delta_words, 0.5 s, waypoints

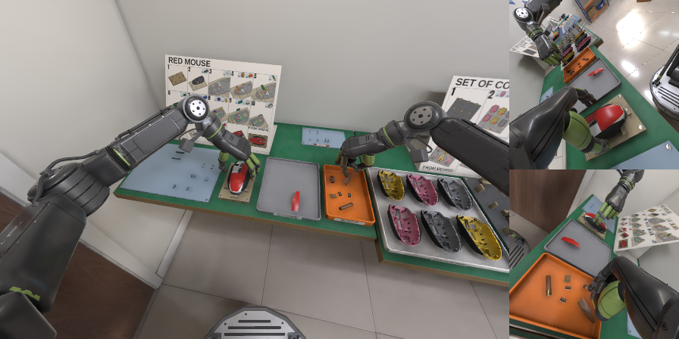R 274 454 398, 0 100 0, -96 0 28, 0, tips 21 44 80, 17 48 124, 6 44 74, -10 40 66, -22 39 60. L -51 467 410, 1 100 1, -98 1 20, 77, tips 15 -1 124, 24 -92 125, 6 -93 125, -10 -40 66, -21 -39 59. Base. Head 0 48. Camera 522, 0 74 67, 100 0 0

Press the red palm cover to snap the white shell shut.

R left 89 up 4 away 4 tipnear 1 cw 9 tipleft 1t501500500i500500500m500500500r500500500l500500500 L left 33 up 12 away 9 ccw 6 close 1t500500500i500500500m500500500r500499500l500500500 B500500500 E499500
